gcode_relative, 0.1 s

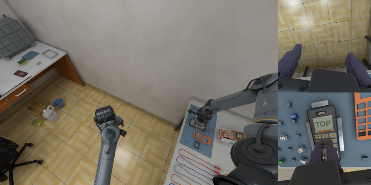R 145 -615 843, -5 -20 -98, -35 92 -17, 12. L 456 -81 1074, 0 0 -100, 0 -100 0, 94. Base. Camera 213 -49 1730, 43 -39 -82, -68 -74 0

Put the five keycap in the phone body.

T1 G91 G1 X-0.7 Y-0.8 Z-3.0 A0.0 B0.0 C0.0 S9.3
